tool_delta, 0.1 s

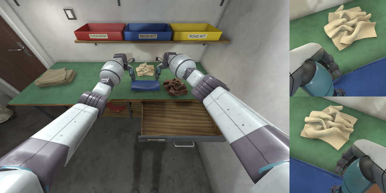R 120 606 784, -26 91 -32, -3 33 95, 34, tips 21 30 153, 30 86 154, 6 84 154. L -113 608 770, 29 91 -30, 3 -33 -94, 34, tips 21 -30 153, 30 -86 155, 6 -84 155. Base. Head 0 49. Camera 1464, 0 75 66, 100 0 0

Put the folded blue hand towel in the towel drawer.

R502505496494500498498t500502500i500498500m500500500 L501496496506501501499t500499500i500501500m500499500 B500500500
